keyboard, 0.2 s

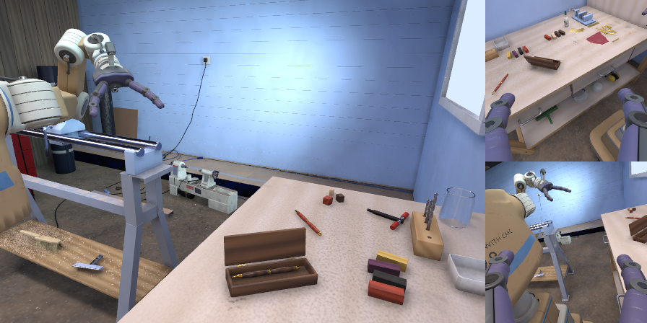R -361 168 204, 19 10 98, 92 32 -21, 126, tips 0 -74 146, 0 74 147. L -261 107 705, 51 54 -67, -82 6 -57, 126, tips 0 75 146, 0 -74 147. Camera 392, 1 31 95, 100 -2 0

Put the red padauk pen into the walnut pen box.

R> r22 s1 L> r22
